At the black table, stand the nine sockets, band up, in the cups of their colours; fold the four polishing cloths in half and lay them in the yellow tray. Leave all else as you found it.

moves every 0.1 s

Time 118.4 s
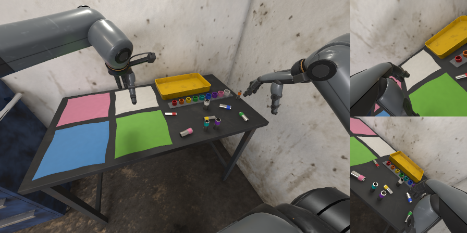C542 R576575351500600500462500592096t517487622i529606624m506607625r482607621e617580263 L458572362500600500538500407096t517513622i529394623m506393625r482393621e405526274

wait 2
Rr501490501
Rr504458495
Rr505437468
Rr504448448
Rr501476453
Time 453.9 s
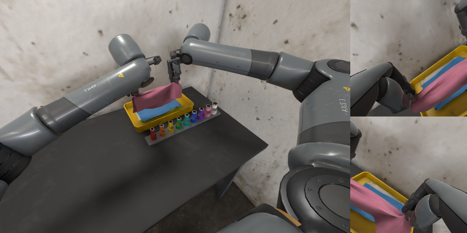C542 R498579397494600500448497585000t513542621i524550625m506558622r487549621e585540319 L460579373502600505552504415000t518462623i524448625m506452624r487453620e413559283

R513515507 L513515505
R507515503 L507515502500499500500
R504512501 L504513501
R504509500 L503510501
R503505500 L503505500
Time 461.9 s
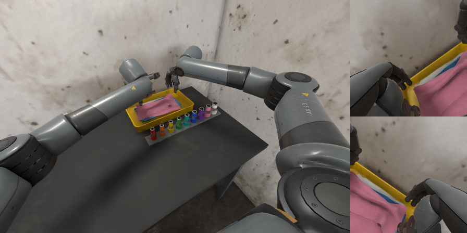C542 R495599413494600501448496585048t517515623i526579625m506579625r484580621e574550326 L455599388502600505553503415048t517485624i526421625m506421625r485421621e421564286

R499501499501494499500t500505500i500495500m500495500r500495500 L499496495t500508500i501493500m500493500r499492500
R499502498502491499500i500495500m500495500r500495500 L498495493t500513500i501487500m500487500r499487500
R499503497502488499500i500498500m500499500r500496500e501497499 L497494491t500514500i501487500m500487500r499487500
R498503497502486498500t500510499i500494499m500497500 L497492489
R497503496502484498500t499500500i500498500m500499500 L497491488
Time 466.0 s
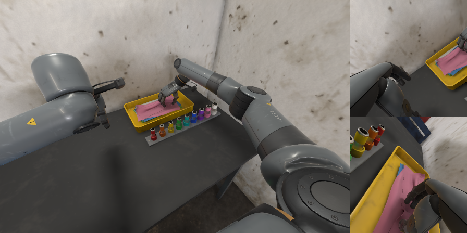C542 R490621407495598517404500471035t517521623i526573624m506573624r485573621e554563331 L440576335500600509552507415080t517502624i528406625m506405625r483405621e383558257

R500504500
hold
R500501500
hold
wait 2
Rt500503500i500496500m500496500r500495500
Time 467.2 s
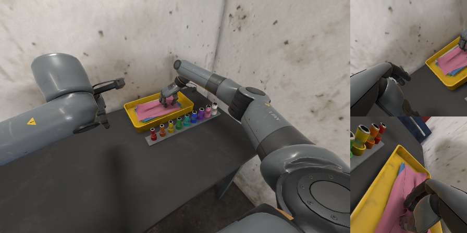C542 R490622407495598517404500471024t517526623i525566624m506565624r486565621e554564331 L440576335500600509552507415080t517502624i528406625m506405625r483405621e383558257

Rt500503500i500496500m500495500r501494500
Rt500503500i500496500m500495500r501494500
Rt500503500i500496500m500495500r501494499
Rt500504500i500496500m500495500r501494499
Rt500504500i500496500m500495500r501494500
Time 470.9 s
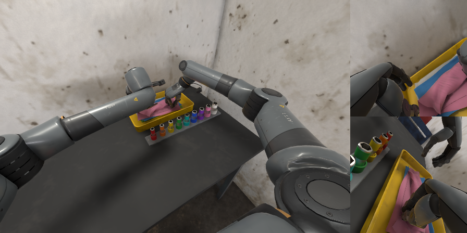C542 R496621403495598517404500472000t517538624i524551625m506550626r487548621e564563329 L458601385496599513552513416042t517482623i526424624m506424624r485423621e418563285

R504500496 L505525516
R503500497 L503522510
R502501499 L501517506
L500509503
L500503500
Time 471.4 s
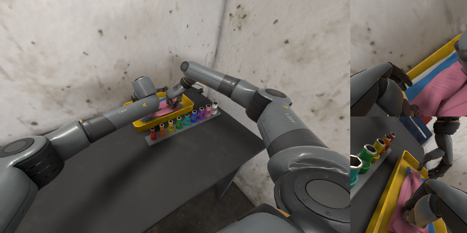C542 R497621401495598517404500472000t517538624i524551625m506550626r487548621e566563328 L460611391496599513552513416042t517482623i526424624m506424624r485423621e424567286

R500500499 L500500499501500500500
hold
L500499500
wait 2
Rt504531484i498481491m500490493r500502500 L500500500
Rt502513494i500499499m500503497r499508500
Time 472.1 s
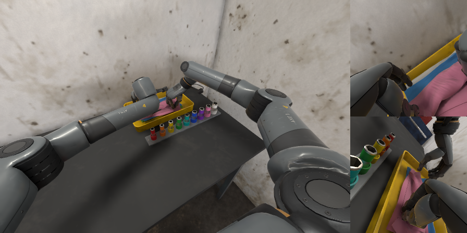C542 R497621401495598516404500472000t517538624i524551625m506550626r487548621e566563328 L460611391496599514552514416042t517482623i526424624m506424624r485423621e424567286

Rt500490500i501514501m500517499r498518500
Rt500481500i502516499m500520499r498520500
Rt500478501i502521499m500518500r499513500
Rt500487500i501514499r499510500
Rt500496500i501507500
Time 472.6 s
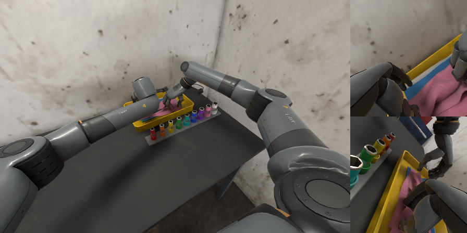C542 R497621401495598516404500472037t517519623i526573624m506573624r485571621e566563328 L460611391496599514552514416042t517482623i526424624m506424624r485423621e424567286

Ri500501500m500501500
Rt500501500
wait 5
R500497500 L500500499
R501491501e500494501 L501500498
R501485502e500491501 L502500496
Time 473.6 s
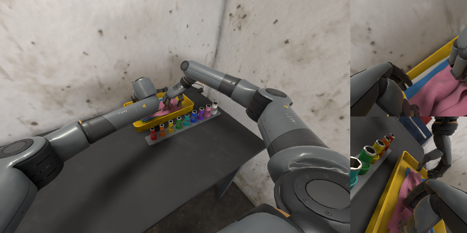C542 R497621401495599516404500472037t517520623i526573625m506573624r485573621e567562328 L460611391496599514552514416042t517482623i526424624m506424624r485423621e424567286

R501480503e499488502 L504500494
R500481504499504500500e500491501 L504501495
R501485505498511500500 L503501496
R501490505497516500500 L502500497
R501492505496517501500 L502500497
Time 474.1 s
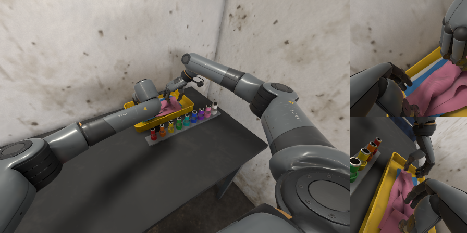C542 R498612404497599515401499485037t517520623i526573625m506573624r485573621e568559328 L462611388496599514552514416042t517482623i526424624m506424624r485423621e423568286

R501492506496517501500 L502500498
R501492507496517501500 L501501498
R500492507497517501500 L502501497
R500493507497517501500 L502500497
R500494506497517502500 L502499497
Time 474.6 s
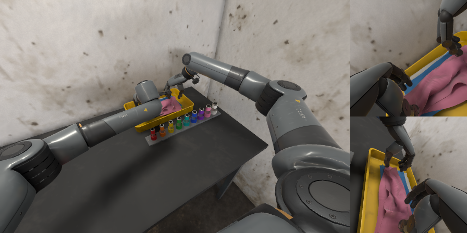C542 R498608407499600509401497514037t517520623i526573625m506573624r485573621e571556327 L463612387496599514552514416042t517482623i526424624m506424624r485423621e422568285

R500495506497517502500 L501500498
R500496506498516502500e506493498 L501500499
R500497505499517502500 L501500499
R500497505499517502500 L502500498
R500497505498517502500 L502500498
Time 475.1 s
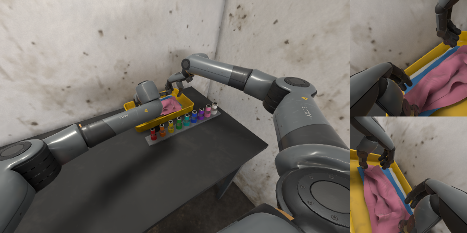C542 R498606410497600506412495547037t517520623i526573625m506573624r485573621e575553326 L464612386496599514552514416042t517482623i526424624m506424624r485423621e422568285

R499497506498517502500 L501500498
R500498506498517502500 L501500498
R500498506499517502500 L501500498
R500498506499517502500
R499498505499516502500 L501500499
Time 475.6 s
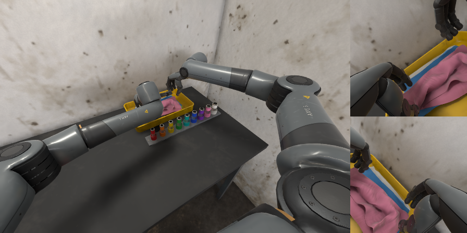C542 R498605413494600504431493572037t517520623i526573625m506573624r485573621e576552326 L464612385496599514552514416042t517482623i526424624m506424624r485423621e422569285

R499498505498515502500 L501500499
R499499504498512502500 L501500499
R500499503499509501500 L501500499
R500500501500506500500
L500500499
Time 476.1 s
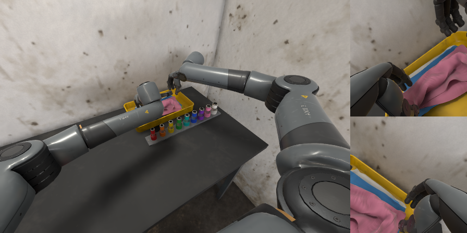C542 R497604415493600503447493585037t517520623i526573625m506573624r485573621e575552326 L465612385496599514552514416042t517482623i526424624m506424624r485423621e422569285

R500500500
Re500496499
Le499496501
hold
hold
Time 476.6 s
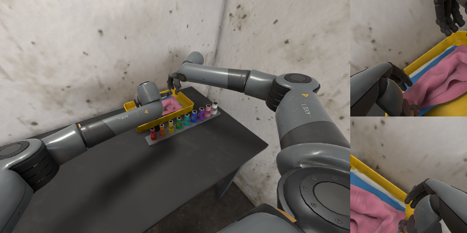C542 R497604415493600503447493585037t517520623i526573625m506573624r485573621e575551326 L465612385496599514552514416042t517482623i526424624m506424624r485423621e421568285

hold
R500499501 L500501500500499500500t500499500r500503500
R501499503 L500502501499496500500t501494500i500503500m500501500
R501498504 L500502501499495500500t500499500i500500501m500499500
R501498505 L500502501499494500500t501492499i500504500m500502500
R501498505 L501503501499494500500t500501500i500501500m500501500
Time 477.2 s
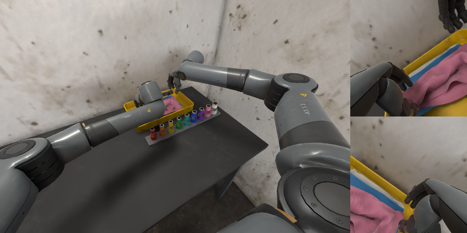C542 R498603417493600503447493585037t517520623i526573625m506573624r485573621e574551327 L465613385495599512558513419038t517479623i526425625m506424624r485426621e424568286

R501498505 L500503501499494500500t500497500i500503499
R502498505500501501500 L500503501499494500500t499503501i500499500m500501500
R502498505 L500502502499494500500i500499500
R501498505500500500500 L500502502499494500500
R501497505 L500502501499493500500t500501500
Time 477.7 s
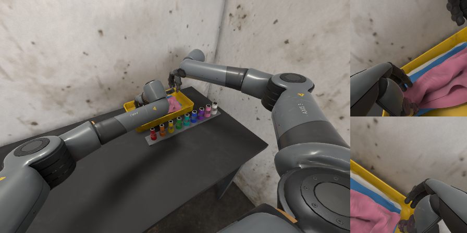C542 R498602420492600503448493585037t517520623i526573625m506573624r485573621e572551327 L465614386494599510566511426037t517479624i526426625m506426624r485426621e430568288

R501497505 L500503501499493500500
R501498505 L500503501500493500500
R501498505 L500504501500493500500
R501498505 L500505501499492500500
R501498505 L500505501499492501500
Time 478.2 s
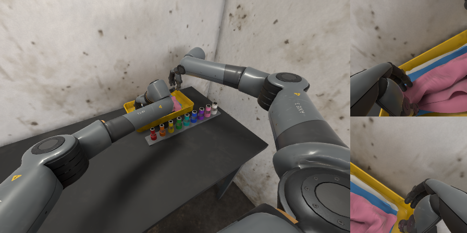C542 R499601423493600503448493585037t517520623i526573625m506573624r485573621e570551328 L465616386493600507576510436037t517480624i526426625m506426624r485426621e438568289

R501498505 L500505501500492501500
R501498505 L500504501500493501500e517496502
R500499504 L500504501500494500500e515495502
R501499503 L499505501e508498501
R500499502 L500506500500499500500e503499500
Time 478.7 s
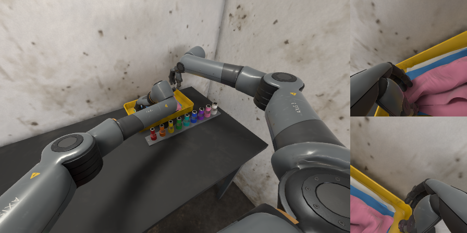C542 R499601425493600504448493585037t517520623i526573625m506573624r485573621e567552329 L465619387492600506583510445037t517480624i526426625m506426624r485426621e446567289

L499504500
R500500500
R501500500
hold
hold
Lt500494500i500505500m500504500r501506500
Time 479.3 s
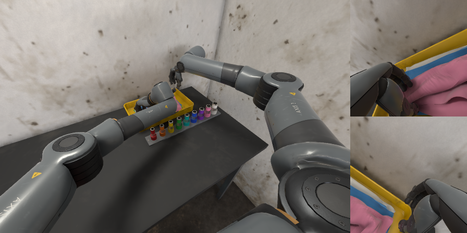C542 R500601425493600504448493585037t517520623i526573625m506573624r485573621e567552329 L464620387492599506583510445037t517480624i526426625m506426624r485426621e446567289

hold
Lm500504500r501506500
Lt500495500i500505500m500504500r501506500
Lt500496500i500505500m500504500r501506500
Lt500496500i500505500m500504500r501506500
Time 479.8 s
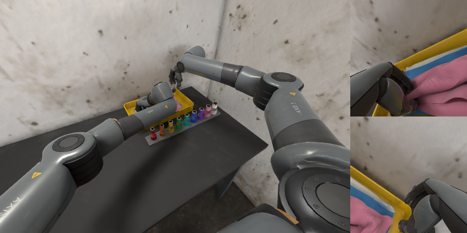C542 R500601425493600504448493585037t517520623i526573625m506573624r485573621e567552329 L464620387492599506583510445022t517472624i525435625m506433624r486437621e446567289

Lt500495500i500505500m500504500r501506500
Lt500495500i500505500m500504500r501506500
Lt500495500i500505500m500504500r501506500
Lt500495500i500505500m500504500r501506499
Lt500495500i500505500m500504500r501506499
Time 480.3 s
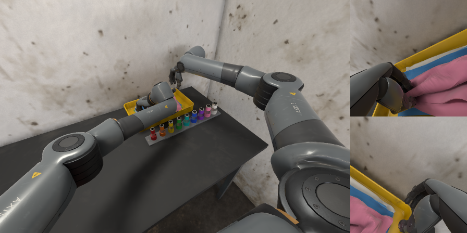C542 R500601426493600504448493585037t517520623i526573625m506573624r485573621e567552329 L464620387492599506583510445008t517465624i525442625m506439624r487446621e446567289

Lt500494500i499505500m500505500r501506500
Lt500494500i499506500m500505500
Lt500494500i499506500m500505500r500504500
Lt500493499i499507499m500505500
Lt500492499i499507498m500505500
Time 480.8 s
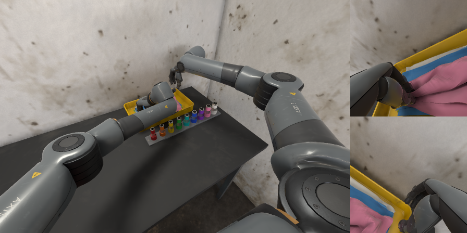C542 R500601426493600504448493585037t517520623i526573625m506573624r485573621e567552329 L464620387492599506583510445000t516462625i524446626m506445625r487452621e446567289

Lt501495499i500505499m500506500
Lm500507499
Lt501492498m500503499
Lt502478493i499511496m500505497
Lt504465486i499518492m500508494
Lt506457479i498524489m500512493
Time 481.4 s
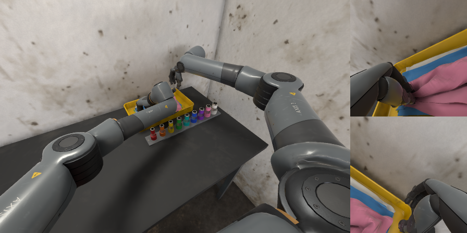C542 R500601426493600504448493585037t517520623i526573625m506573624r485573621e567552329 L464620387492599506583510445000t516461625i524447626m506447625r487452621e446567289

hold
hold
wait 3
L500498500
L500496500500501500500e496495501
L499493500500503500500e491494502
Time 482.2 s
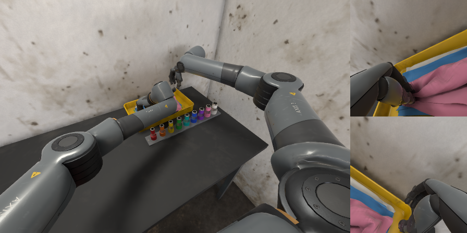C542 R500601425493600504448493585037t517520623i526573625m506573624r485573621e567552329 L464620387492599506582510444000t515461625i524447626m506447625r487452621e445566289

L498491500500503500500e490494501
L497490501500504500500
L496489501500505500500
R500500500 L496489501500507499500
L495489501500508499500
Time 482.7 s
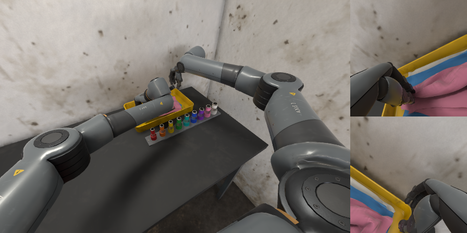C542 R500601426493600504448493585037t517520623i526573625m506573624r485573621e567552329 L463615387492599507577510437000t515460625i524447626m506447625r487453621e438564290

L493489502500509499500
L493490502500509498500
L493490501500509498500
L493490501500509498500
L492490502500509499500
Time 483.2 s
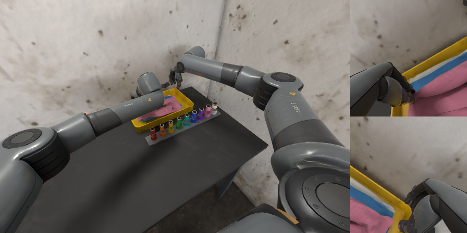C542 R500601426493600504448493585037t517520623i526573625m506573624r485573621e567552329 L459609388496600508566508425000t515460625i524447626m506447625r487453621e428562288

L493491502500509499500
L494491501500509498500
L494492501500508498500
L495494501500506499500
L497496501500504500500
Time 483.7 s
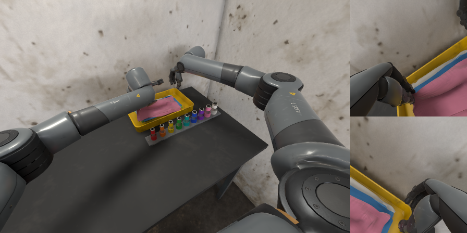C542 R500601426493600504448493585037t517520623i526573625m506573624r485573621e567552329 L456605389500600508554507416000t515460625i524447626m506447625r487453621e421560286

hold
L499499500
Le499495501
hold
hold
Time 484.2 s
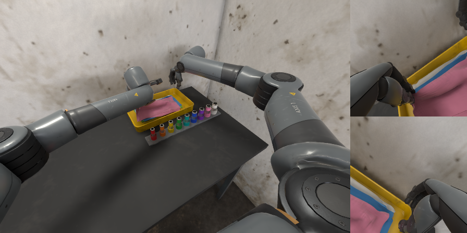C542 R500601426493600504448493585037t517520623i526573625m506573624r485573621e567552329 L456604390500600508553507415000t515460625i524447626m506447625r487453621e420559286

L499501501
L498502503500500499500
L496504505
L494505507499500499500
L493506508
